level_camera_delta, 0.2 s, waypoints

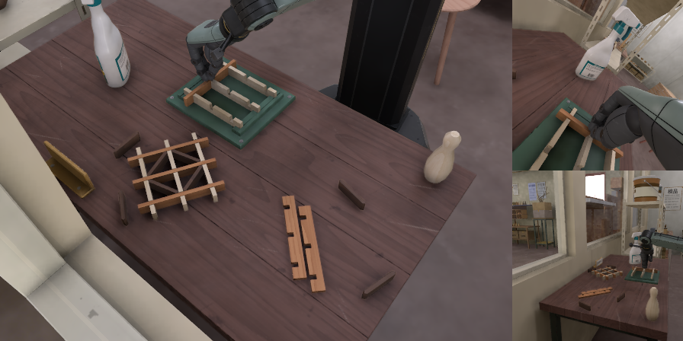R -126 723 822, -2 100 3, -77 -4 64, 0, tips 20 53 147, 30 61 150, 9 59 148, -13 51 68. Base. Camera 777, -2 80 59, 100 2 0

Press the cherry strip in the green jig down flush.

R489497488500500499500t502519492i498490496m498492496r500499501 B499500500
